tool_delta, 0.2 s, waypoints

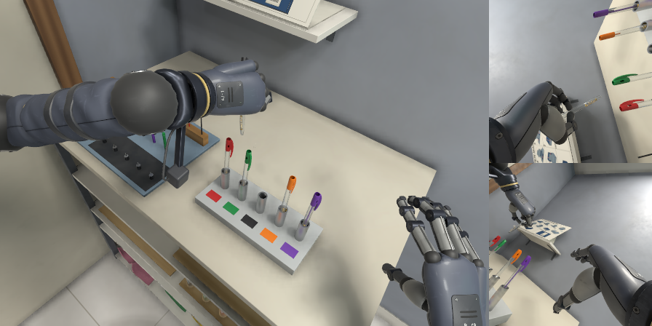R 257 372 215, -6 42 90, -3 -91 42, 96, tips 15 -12 123, 21 106 124, 4 106 125, -13 107 122, -28 104 102. L 23 291 443, 8 45 89, -99 13 2, 0, tips 17 -37 106, 19 -54 108, 7 -45 64, -10 -42 57, -21 -41 52. Base. Camera 553, 6 72 69, 100 -8 0

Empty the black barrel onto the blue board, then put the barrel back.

R500500500t500500500i500500500m500500500r500500500l500500500 L489515515485509492500t501497499i501504498m500500501r500500500l500501500 B500500500
